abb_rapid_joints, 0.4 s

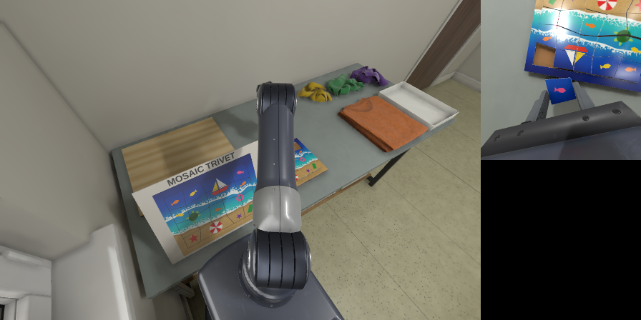R joints 31 76 39 -19 77 127, 534 -373 866, -32 -18 -93, -46 89 -1, 49. Torso joints 572. Base. Head -29 53. Camera 7 116 1590, 53 -29 -80, -48 -88 0
MoveAbsJ [31.5,76.1,38.8,-19.1,76.8,127.5], vmax, fine, tool0;
g_MoveTo 49.1;
Set_torso [572.2];
Set_base [0.0,0.0,0.0];
Set_head [-28.9,52.8];

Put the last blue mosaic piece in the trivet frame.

MoveAbsJ [40.9,79.9,32.2,-15.0,83.8,139.9], vmax, fine, tool0;
g_MoveTo 43.2;
Set_base [0.2,0.2,0.0];
